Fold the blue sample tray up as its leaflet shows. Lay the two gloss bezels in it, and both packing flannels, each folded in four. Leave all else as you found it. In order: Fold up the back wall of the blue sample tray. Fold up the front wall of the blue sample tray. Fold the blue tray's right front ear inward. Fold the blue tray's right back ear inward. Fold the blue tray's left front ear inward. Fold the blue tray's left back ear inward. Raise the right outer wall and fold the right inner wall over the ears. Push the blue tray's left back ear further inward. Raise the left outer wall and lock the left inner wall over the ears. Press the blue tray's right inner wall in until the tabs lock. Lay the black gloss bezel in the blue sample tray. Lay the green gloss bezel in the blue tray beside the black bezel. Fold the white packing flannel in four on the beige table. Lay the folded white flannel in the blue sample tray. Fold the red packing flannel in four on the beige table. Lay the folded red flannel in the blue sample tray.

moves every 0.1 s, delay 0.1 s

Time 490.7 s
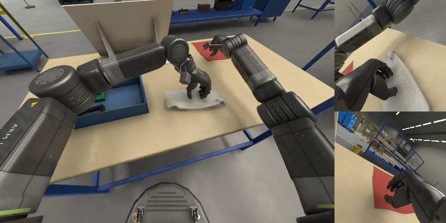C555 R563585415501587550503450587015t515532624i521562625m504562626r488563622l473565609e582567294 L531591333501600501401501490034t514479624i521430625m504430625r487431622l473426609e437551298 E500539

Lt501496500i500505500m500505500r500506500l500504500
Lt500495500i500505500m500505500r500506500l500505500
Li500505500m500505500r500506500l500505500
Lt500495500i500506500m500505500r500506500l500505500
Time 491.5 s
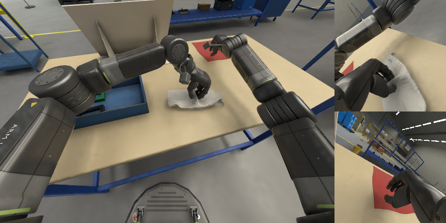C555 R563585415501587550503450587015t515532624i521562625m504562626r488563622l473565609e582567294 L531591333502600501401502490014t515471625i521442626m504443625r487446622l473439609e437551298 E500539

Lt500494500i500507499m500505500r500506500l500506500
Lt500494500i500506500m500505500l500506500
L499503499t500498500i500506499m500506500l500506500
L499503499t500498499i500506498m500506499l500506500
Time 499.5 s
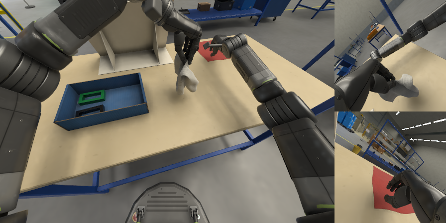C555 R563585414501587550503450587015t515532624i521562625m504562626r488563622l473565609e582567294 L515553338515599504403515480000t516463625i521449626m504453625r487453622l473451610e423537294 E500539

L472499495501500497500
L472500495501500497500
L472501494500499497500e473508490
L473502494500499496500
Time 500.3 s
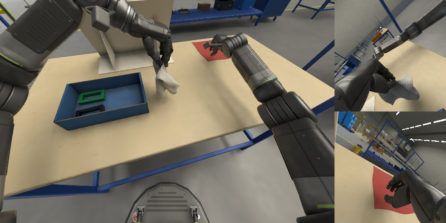C555 R563584414501587550503450587015t515532624i521562625m504562626r488563622l473565609e583567293 L495554335523597506405524479000t516462625i521449626m504453625r487453622l473451610e404543287 E500539

L473505494500499497500
L474506494500500497500
L475507493501500497500e479509484
L475507493501500497500
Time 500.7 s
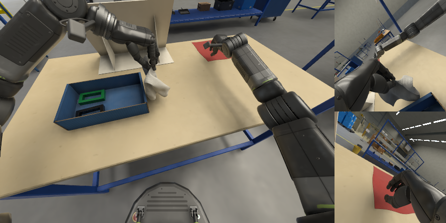C555 R563584414501587550503450587015t515532624i521562625m504562626r488563622l473565609e583567294 L485556333527596507407528478000t516462625i521449626m504453625r487453622l473451610e395548281 E500539

L475508493501499497500
L475509493500499497500
L475510494500499497500
L476510494500500497500
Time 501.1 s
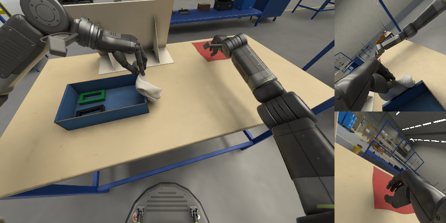C555 R563585414502587550503450587015t515532624i521562625m504562626r488563622l473565609e583567294 L476560330531595508408532477000t516462625i521449626m504453625r487453622l473451610e387552274 E500539

L477511494501500497500
L477511493501500497500
L477512493501499497500
L477512493500499497500
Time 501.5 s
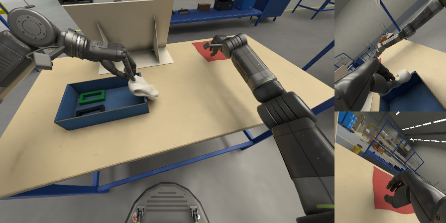C555 R563585414501587550503450587015t515532624i521562625m504562626r488563622l473565609e583567294 L467564328535593509410536477000t516462625i521449626m504453625r487453622l473451610e381557266 E500539

L478514493500499497500
L478514493501499497500e487506479
L478515494501499497500e488505479
L478515493501500497500e489505480
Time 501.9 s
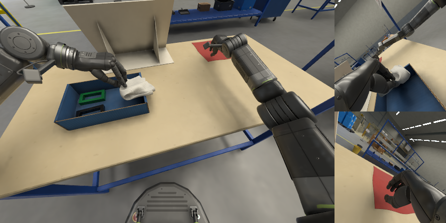C555 R563585415502587550503450587015t515532624i521562625m504562626r488563622l473565609e583567294 L458570326539591511412540476000t516462625i521449626m504453625r487453622l473451610e375560258 E500539

L479515493500500496500e491505481
L480516493500500497500
L480515494501499497500
L480516494501499497500
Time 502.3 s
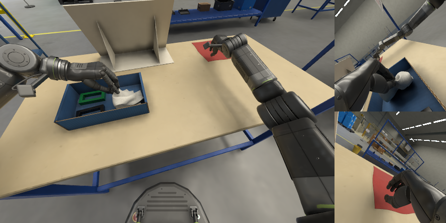C555 R564585415502587550503450587015t515532624i521562625m504562626r488563622l473565609e583567294 L450576324543590511414545476000t516462625i521449626m504453625r487453622l473451610e371561250 E500539

L479516494501499497500
L481515494501500497500
L484512494500500497500
L488509495500500498500
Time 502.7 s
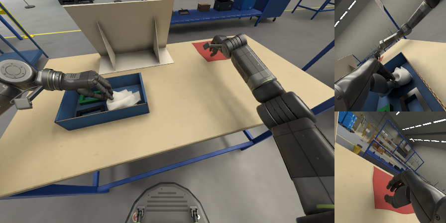C555 R564585415502587550503450587015t515532624i521562625m504562626r488563622l473565609e583567294 L442582322547587513416548476000t516462625i521449626m504453625r487453622l473451610e369563242 E500539

L494504497
L498501499
hold
hold
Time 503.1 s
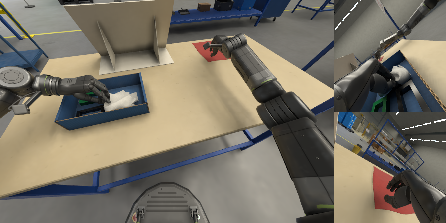C555 R564585415502587550503450587015t515532624i521562625m504562626r488563622l473565609e583567294 L439585321548587513417550476000t516462625i521449626m504453625r487453622l473451610e368563240 E500539

hold
hold
L501498499
L502498499
L503498499
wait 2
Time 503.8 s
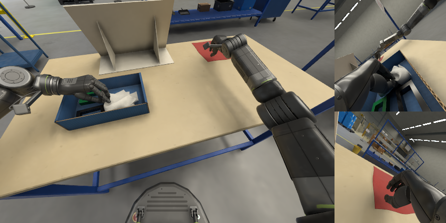C555 R563585415502587550503450587015t515532624i521562625m504562626r488563622l473565609e583567294 L439585321548587513417550476000t516462625i521449626m504453625r487453622l473451610e368563240 E500539

hold
L500498499t502472488i498517493m501505497r500499500l500498500
L500497499t500486494i499503498m500496499r500492500l499493500
Lt499503499i500490500m500484501r499485500l498485501
L501497499t499511499i500485500m500486500r500484501l498483500
L501497499t499514500i500488498m500485500r501491499l501488499
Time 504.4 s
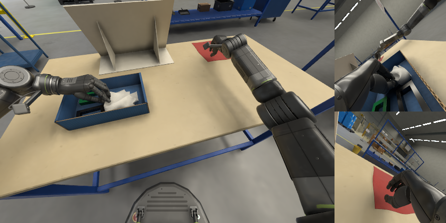C555 R563585415502587550503450587015t515532624i521562625m504562626r488563622l473565609e583567294 L439585321548587513417550476000t515461624i521446627m504447625r487445622l472444610e368563240 E500539

Lt500509501i500490499m500493500r501493499l501493499
L501497499i500496500l501497500
L501496499m500498500r500496500l501498500
L501490499500500501500m500499500
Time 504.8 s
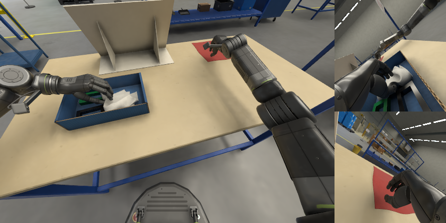C555 R563585415502587550503450587015t515532624i521562625m504562626r488563622l473565609e583567294 L439584321548587513417550476026t515474624i521433625m504433625r488434621l472431609e368563240 E500539

L501483499500500502500t500501500i500499500m500498500r500498500l500498500
L501475499500499504500
L502472499499500505500t500502500i500498500m500498500r500498500l500498500
L503470499499500505500
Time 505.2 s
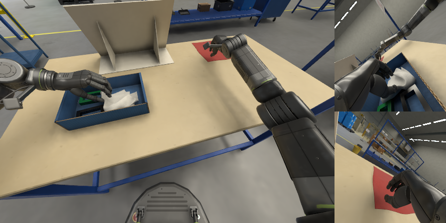C555 R564585415502587550503450587015t515532624i521562625m504562626r488563622l473565609e583567294 L439579321546588513416548476028t515475625i521432625m504431625r488431621l472429609e368561241 E500539

L504471500499500505500
L505475500499500504500
L504481500499500503500
L503489499
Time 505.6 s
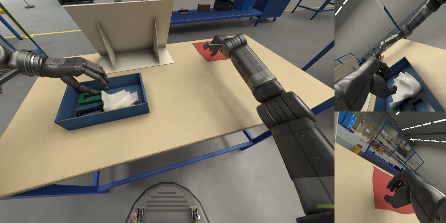C555 R564585415502587550503450587015t515532624i521562625m504562626r488563622l473565609e583567294 L440569321540591512413542475030t515476625i521430625m504430625r488430621l473428609e369559245 E500539

hold
hold
hold
L504499501499495501500e499496499
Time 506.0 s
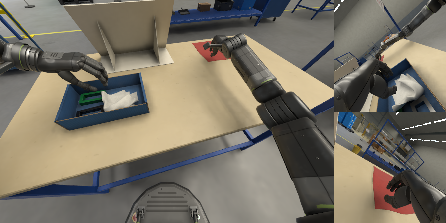C555 R563585415502587550503450587015t515532624i521562625m504562626r488563622l473565609e583567294 L441566321539591511412541475030t515476625i521430625m504430625r488430621l473428609e370558247 E500539

L508499503498490502500i500501500m500501500r500501500l500501500
L511498504497486502500
L512498505497485502500t500499500m500499500
L513498505496483503500m500501500
